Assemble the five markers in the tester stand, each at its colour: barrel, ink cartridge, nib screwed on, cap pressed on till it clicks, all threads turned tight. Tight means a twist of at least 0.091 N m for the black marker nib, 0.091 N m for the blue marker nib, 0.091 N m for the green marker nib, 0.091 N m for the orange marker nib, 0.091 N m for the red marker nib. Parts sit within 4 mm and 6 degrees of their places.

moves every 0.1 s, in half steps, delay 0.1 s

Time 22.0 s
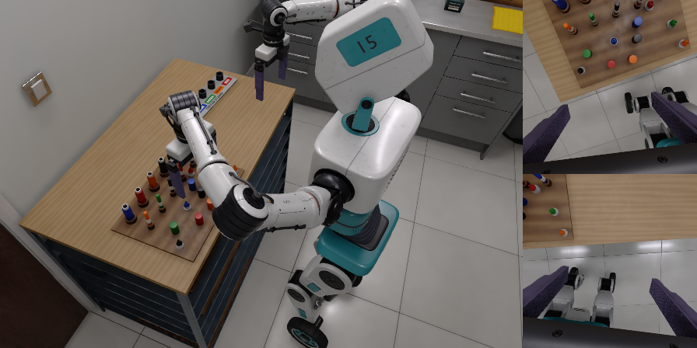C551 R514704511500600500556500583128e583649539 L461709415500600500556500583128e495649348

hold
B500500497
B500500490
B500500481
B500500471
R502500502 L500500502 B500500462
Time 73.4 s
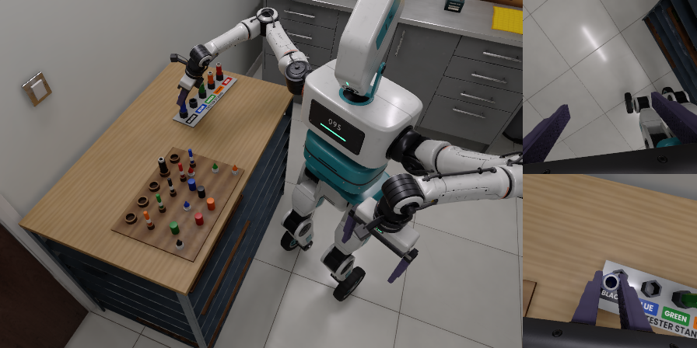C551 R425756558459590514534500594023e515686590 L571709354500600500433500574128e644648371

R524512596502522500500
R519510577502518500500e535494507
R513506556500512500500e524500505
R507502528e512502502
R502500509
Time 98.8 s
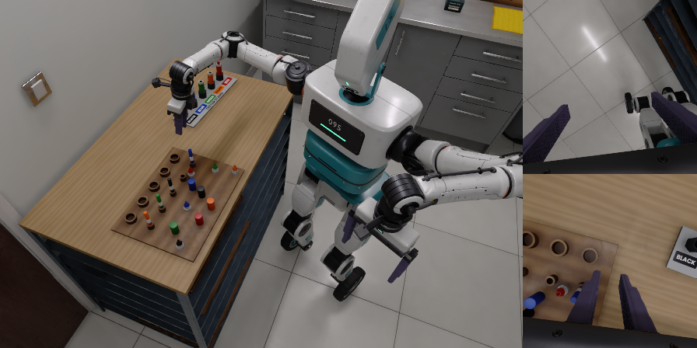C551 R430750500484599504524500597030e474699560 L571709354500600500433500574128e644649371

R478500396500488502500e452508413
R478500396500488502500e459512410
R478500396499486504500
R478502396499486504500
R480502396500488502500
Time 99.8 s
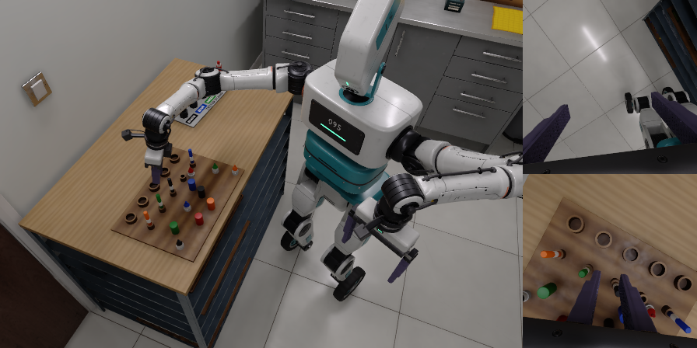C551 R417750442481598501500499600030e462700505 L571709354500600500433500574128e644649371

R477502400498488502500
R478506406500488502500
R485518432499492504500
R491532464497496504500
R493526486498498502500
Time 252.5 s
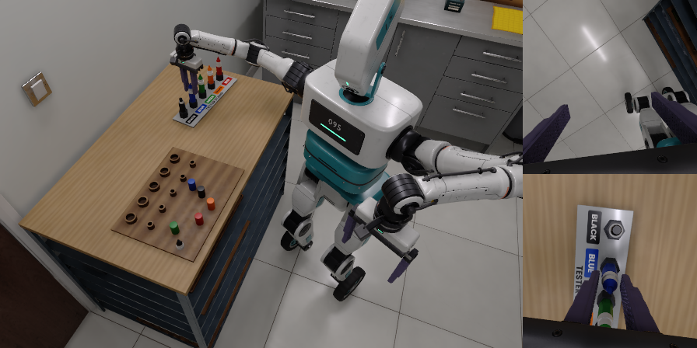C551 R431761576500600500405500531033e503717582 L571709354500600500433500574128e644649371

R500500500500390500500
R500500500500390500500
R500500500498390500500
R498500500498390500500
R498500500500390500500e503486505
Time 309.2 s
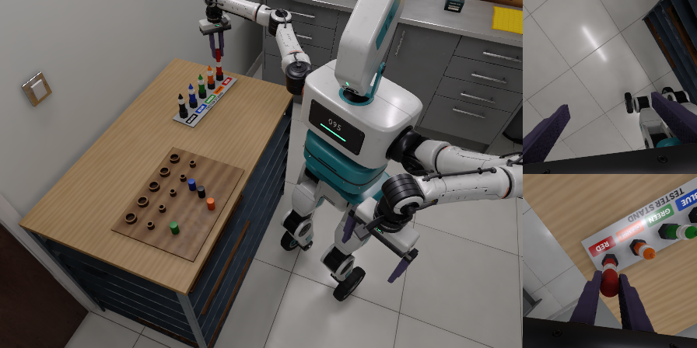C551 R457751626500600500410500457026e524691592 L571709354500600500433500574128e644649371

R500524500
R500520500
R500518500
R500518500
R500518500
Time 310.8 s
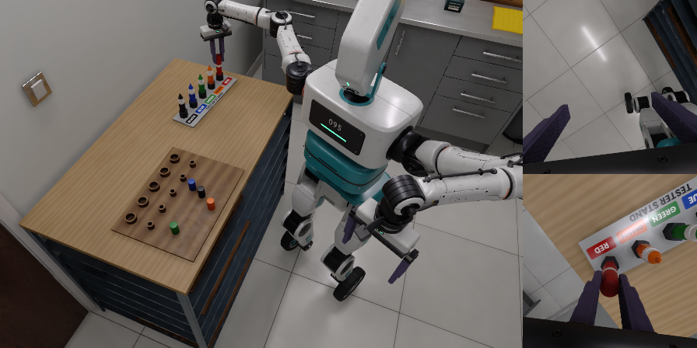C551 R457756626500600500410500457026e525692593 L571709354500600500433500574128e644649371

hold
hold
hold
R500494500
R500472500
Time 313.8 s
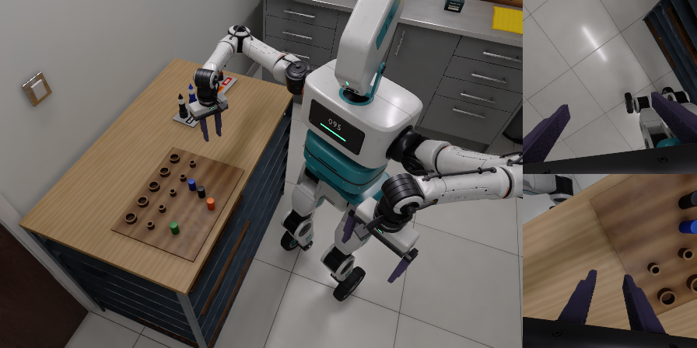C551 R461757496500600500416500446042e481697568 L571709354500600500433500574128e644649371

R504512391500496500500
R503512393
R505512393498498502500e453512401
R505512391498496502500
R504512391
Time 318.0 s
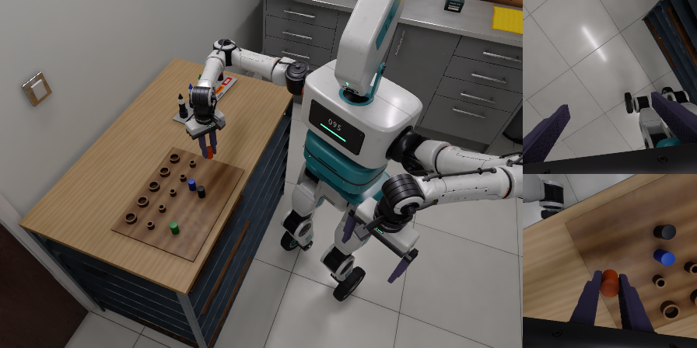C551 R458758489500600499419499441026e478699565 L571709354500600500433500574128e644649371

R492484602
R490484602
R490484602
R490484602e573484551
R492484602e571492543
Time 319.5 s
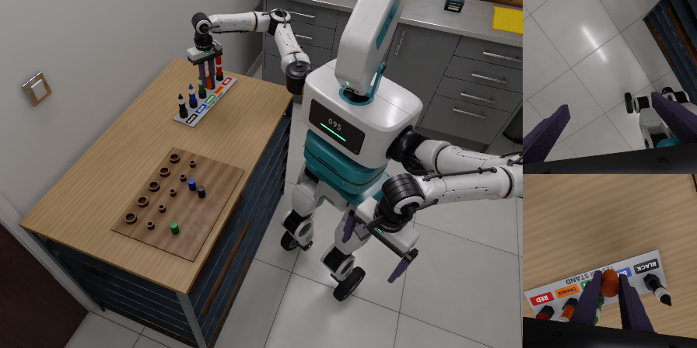C551 R452745574500600499419499441026e524689592 L571709354500600500433500574128e644649371

R490484602
R490484600e495482497
R490486600e491476494
R489490594e481486494
R493508566
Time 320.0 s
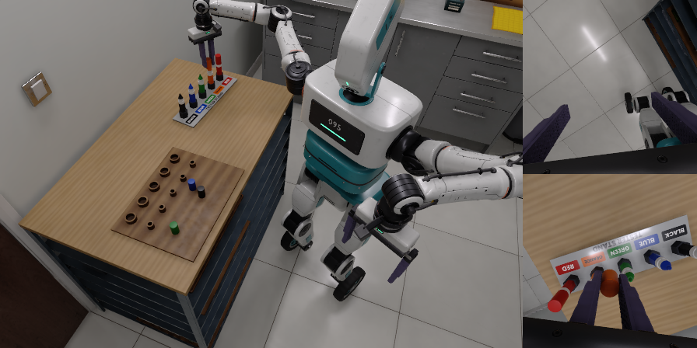C551 R450741602500600499419500442026e522685591 L571709354500600500433500574128e644649371

R495528536
R495522513
R498508502
hold
hold
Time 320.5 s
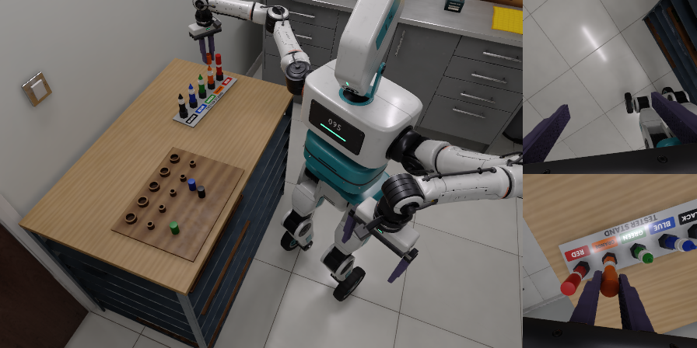C551 R449744609500600500419500441026e521686591 L571709354500600500433500574128e644649371

R500514500
R500528500
R500532500
R500532500
R500528500
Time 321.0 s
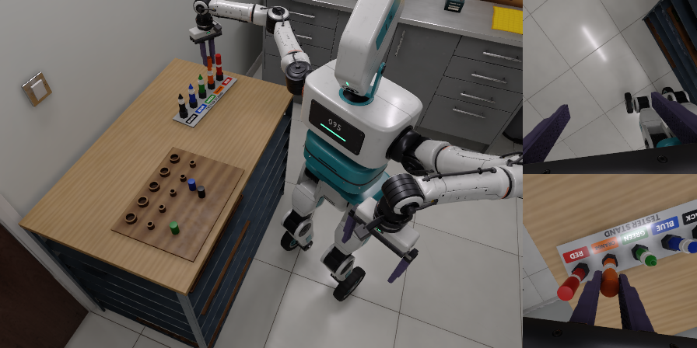C551 R449750609500600500419500441026e522688591 L571709354500600500433500574128e644649371

R500524498
R500520500
R500518500
R500518500
R500518500
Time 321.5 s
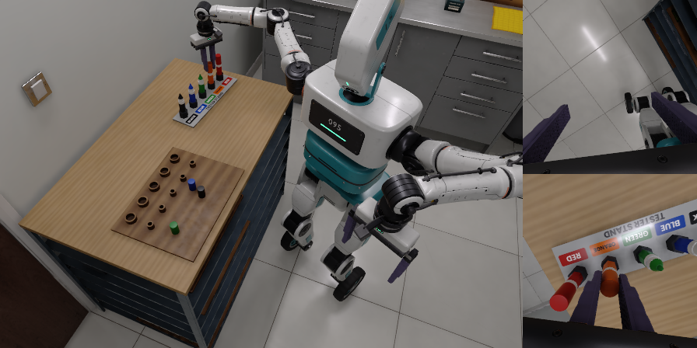C551 R449756609500600500419500442026e522689592 L571709354500600500433500574128e644649371

R500524500
R500528500
hold
hold
hold
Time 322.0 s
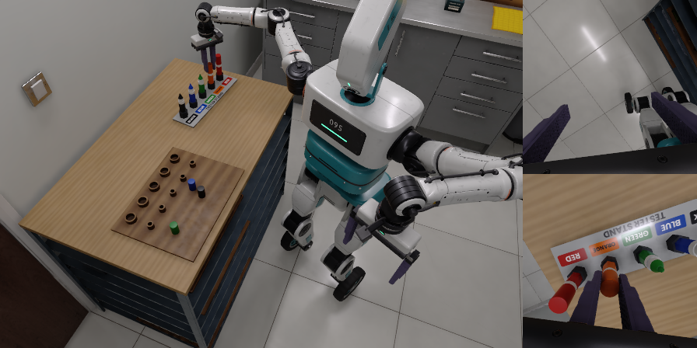C551 R449756609499600500419499442026e522689592 L571710354500600500433500574128e644649371

R500514500e496508501
R500502500499500496513e498508500
R500500500e496504499
Re496498499
hold
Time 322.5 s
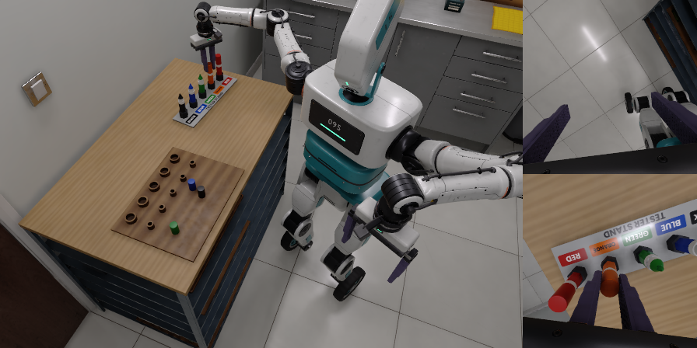C551 R449756609500600500419500442026e522689592 L571709354500600500433500574128e644649371

hold
hold
hold
hold
R500494500
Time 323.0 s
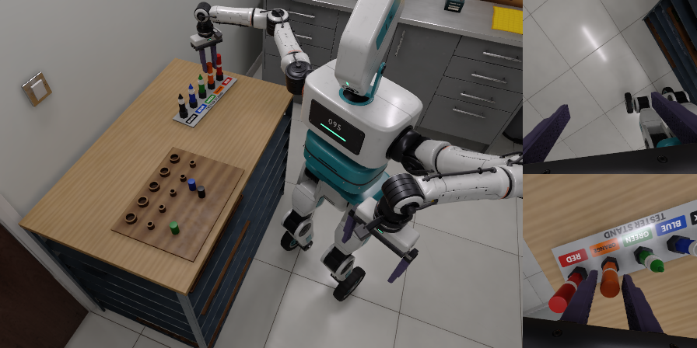C551 R449756609501600500419500442039e522689592 L571709354500600500433500574128e644649371

R500472500
R498448498
R499426485500500500503
R499418465e501480496
R497444434e500490498
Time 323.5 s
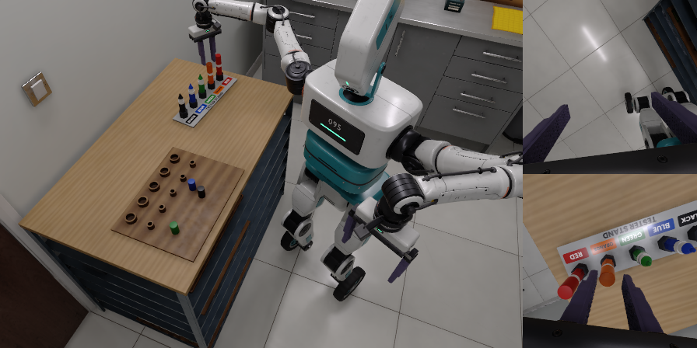C551 R449741605500600500419500442039e521685591 L571709354500600500433500574128e644649371

R492480407e498500500
R491504394
R493514393
R493516393
R493516393
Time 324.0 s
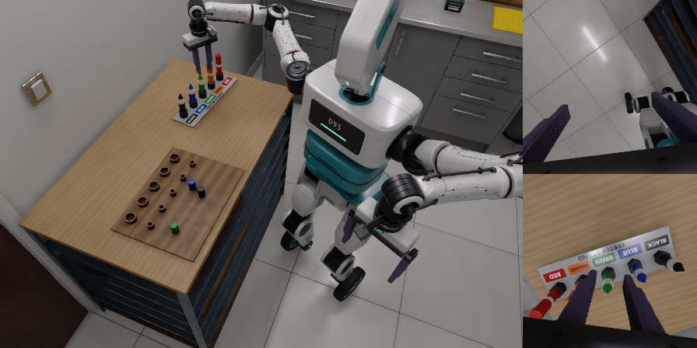C551 R446740578500600501419501442042e519685590 L571709354500600500433500574128e644649371

R493516393e469510492
R493516393e460512488
R493514393e452512484
R493514393e449512482
R491516394e444514476
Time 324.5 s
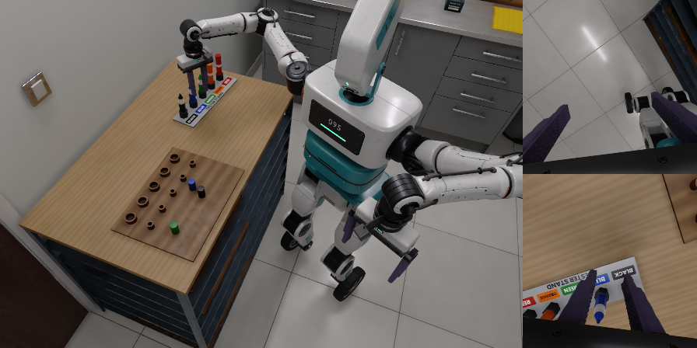C551 R444744548501600500419501442042e507687587 L571709354500600500433500574128e644649371

R491516394e437518469
R493516393
R493514393
R493514394
R493514394
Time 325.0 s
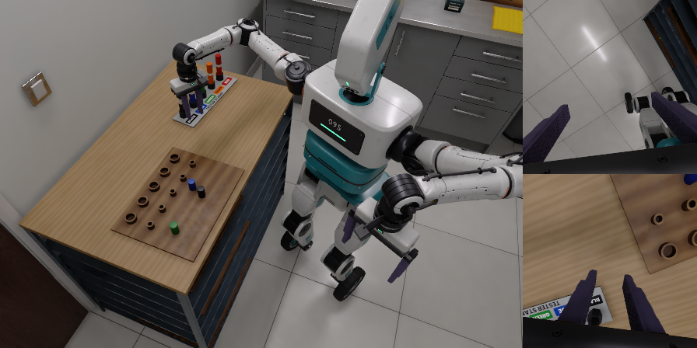C551 R442749518501600500419501442042e488693576 L571709354500600500433500574128e644649371

R493516393
R493516394
R493516394
R493514393
R493514393500500502500
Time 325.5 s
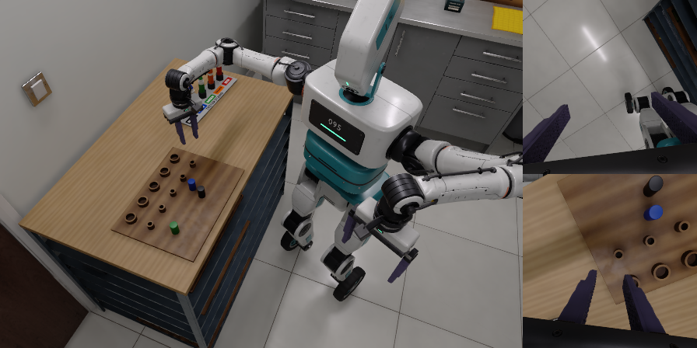C551 R440753489501600500419501442042e471703555 L571709354500600500433500574128e644649371

R493514393e461518411
R493516394e467514408
R491514394e474512405
R493516394e480508404
R493514393e487508400
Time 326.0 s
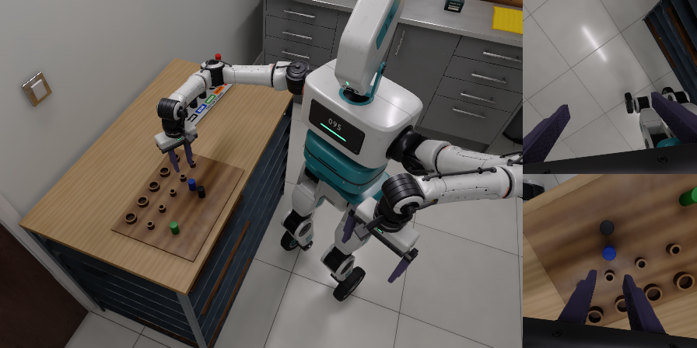C551 R437757459501600501419501442042e462706528 L571709354500600500433500574128e644649371

R493514393e495506401
R493514394
R491516394
R491516392
R493516394
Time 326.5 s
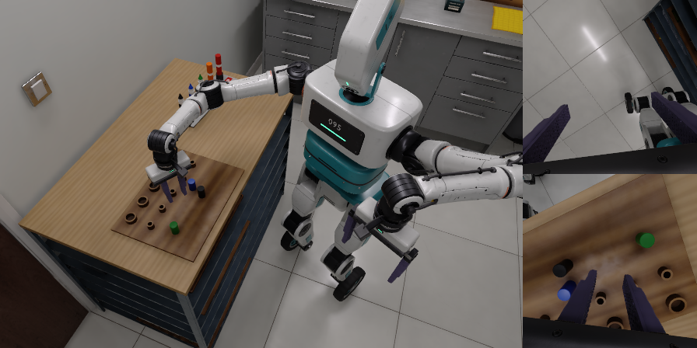C551 R435761430501600501419501442042e464706498 L571709354500600500433500574128e644649371

R491518400
R493530431
R495536464
R494526489
R496510497
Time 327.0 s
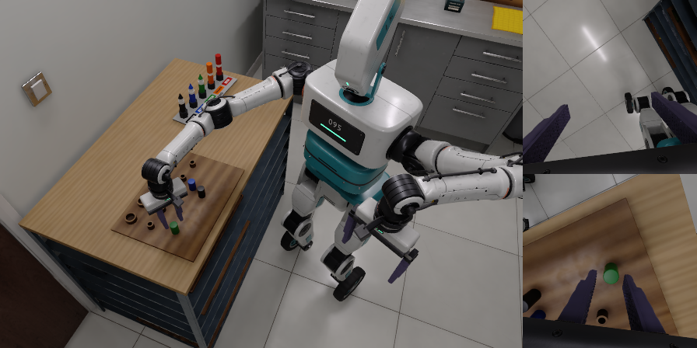C551 R434768414501600501419501442042e471706479 L571709354500600500433500574128e644649371

hold
hold
R500522502
R500542502
R500548502
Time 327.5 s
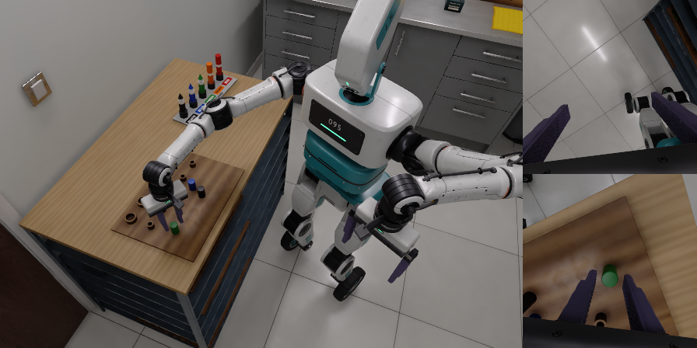C551 R434773414500600500419500442042e471708480 L571709354500600500433500574128e644649371

R500538500
R500522500
hold
hold
R500500500500500500473
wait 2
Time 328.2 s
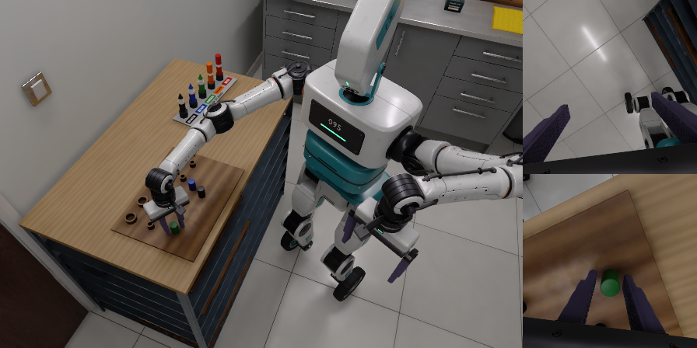C551 R434778414500600500419500442042e471710479 L571709354500600500433500574128e644649371

hold
hold
hold
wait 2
R501476506
R500452520
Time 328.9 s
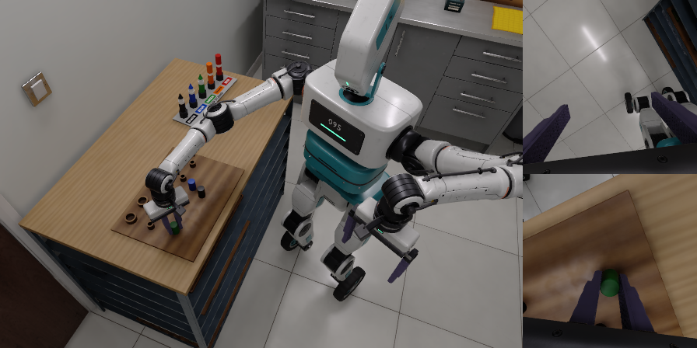C551 R434778415500600500419500442026e471710480 L571709354500600500433500574128e644649371

R499452555
R503468588
R504478605
R503482607
R503482607
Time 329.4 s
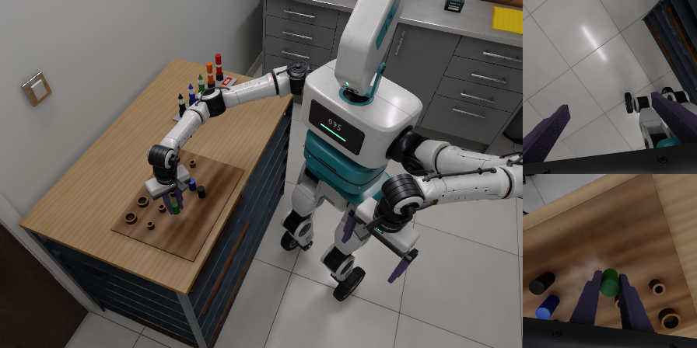C551 R434767434499600500419499442026e462710507 L571709354500600500433500574128e644649371

R503482607
R503482607
R503482607
R503482607
R504482605
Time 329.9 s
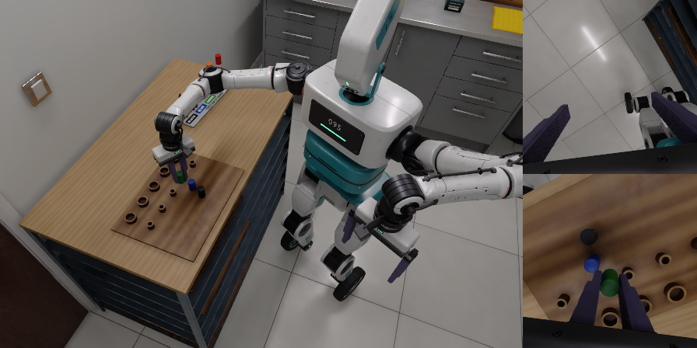C551 R435762463499600500419499442026e464708535 L571709354500600500433500574128e644649371

R504482605
R503482607
R503482607
R504480605
R504482603
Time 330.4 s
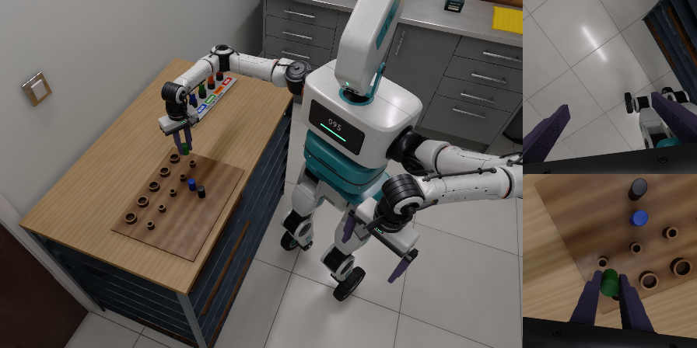C551 R436757492500600500419500442026e474701560 L571709354500600500433500574128e644649371

R502482604
R502480604
R502480604
R504482605
R504482605
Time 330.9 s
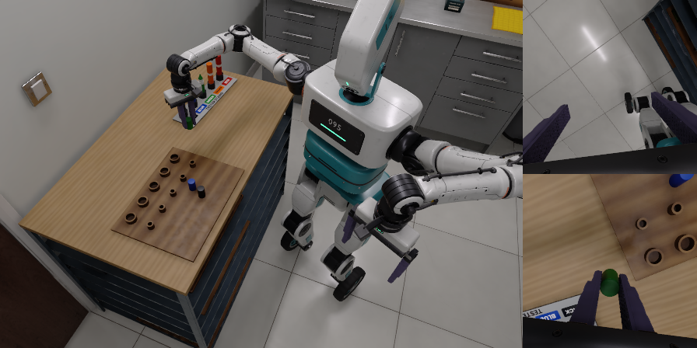C551 R437752521500600500419500442026e491692577 L571709354500600500433500574128e644649371

R502482604
R502482604e555486533
R504482605e553488529
R504480605e545484521
R503482607e543488519
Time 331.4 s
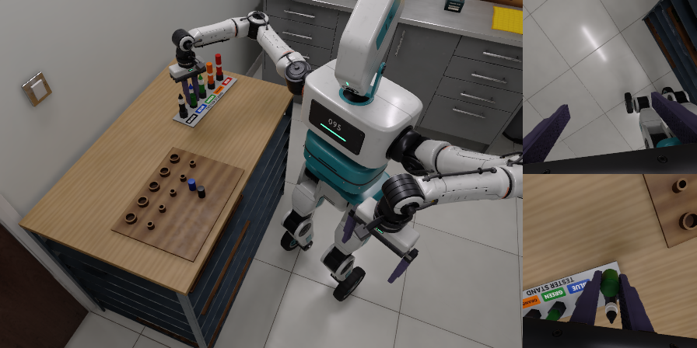C551 R438747550500600500419500442026e506687586 L571709354500600500433500574128e644649371

R501482606
R502482604
R502480604
R504482605
R503488596
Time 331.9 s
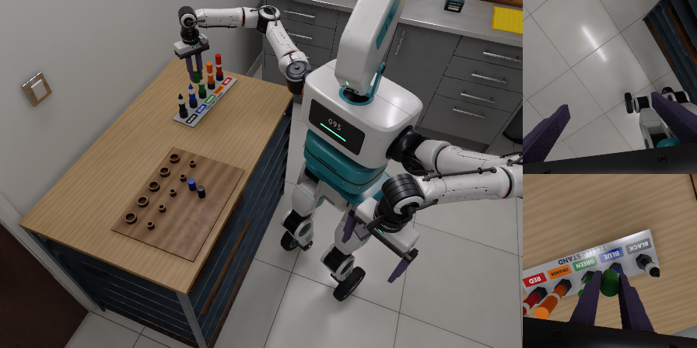C551 R439742579500600499419500442026e514684589 L571709354500600500433500574128e644649371

R502508570
R501526537
R499520514
R499506504
R500500500
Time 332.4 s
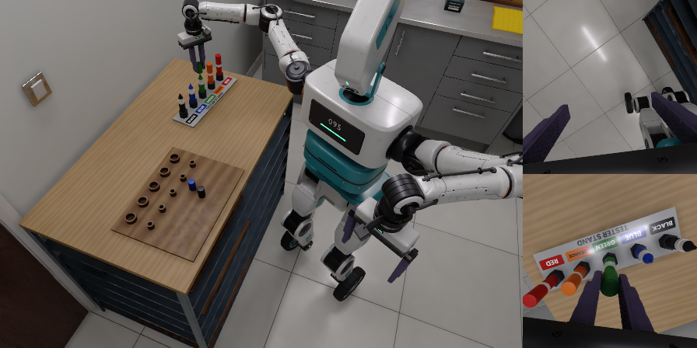C551 R440744593500600500419500442026e515684589 L571709354500600500433500574128e644649371

hold
R500504500
R500514500e498510502
R500526500
R498534500
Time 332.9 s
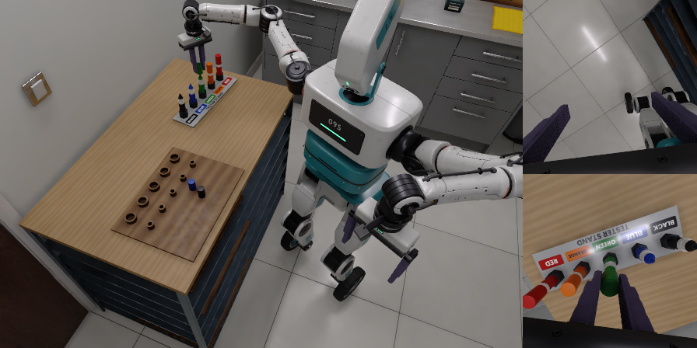C551 R440747593500600500419500442026e515685589 L571709354500600500433500574128e644649371

R498534500
R500528498
R500524498
R500520500
R500516500
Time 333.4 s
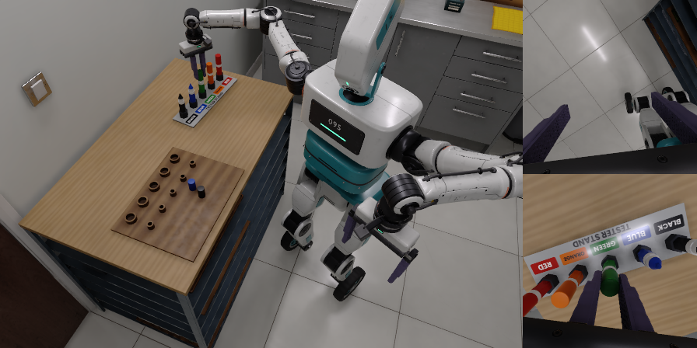C551 R440755593500600500419500442026e515686589 L571709354500600500433500574128e644649371

R500516500
R500518500
R500524500
R500528502
R500528500
